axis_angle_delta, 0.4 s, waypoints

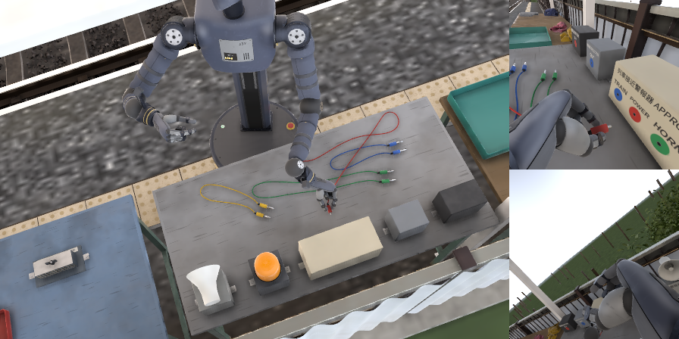R 498 -106 483, -10 99 -12, 97 13 20, 13, tips 15 27 125, 15 66 125, 6 44 74, -10 40 66, -22 39 60. L 634 364 67, 61 15 -78, 24 -97 0, 3, tips 17 -33 124, 16 -58 126, 7 -45 64, -10 -42 57, -22 -42 51. Base. Camera 1295 255 1930, -40 -9 -91, -3 100 -9

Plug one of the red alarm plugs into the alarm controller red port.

right position: 0.0 -0.1 0.0; rotation: 0.82 -0.19 0.54 0.1; gripper: 1.3; thumb: 0.0 0.0 0.0; index: 0.0 0.0 0.0; middle: 0.0 0.0 0.1; ring: 0.0 0.0 0.1; little: 0.1 0.0 0.0
left position: 4.4 2.2 -1.5; rotation: -0.02 0.00 1.00 6.6; gripper: 0.0; thumb: 0.2 -1.6 -0.5; index: 0.3 1.5 -0.6; middle: 0.0 0.0 0.0; ring: 0.0 -0.1 -0.1; little: 0.0 0.0 0.0
base: 0.0 0.0 0.0
